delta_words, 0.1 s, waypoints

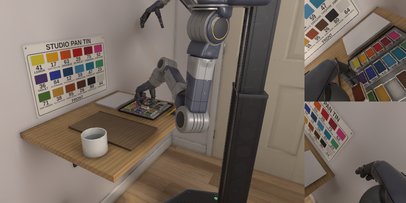R 0 86 1372, 0 100 0, -98 0 18, 96, tips 15 -12 123, 21 106 124, 4 106 125, -13 107 122, -28 104 102. L -31 430 1029, -2 100 0, 86 1 -50, 34, tips 15 -22 124, 24 -71 125, 7 -72 125, -10 -42 56, -22 -42 51. Base. Camera 495, 0 37 93, 100 0 0

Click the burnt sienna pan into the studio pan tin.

R left 1 near 1 tipaway 0 L right 40 down 10 away 45 cw 1 close 15t504472491i498515496m499514495r500500500l500500500
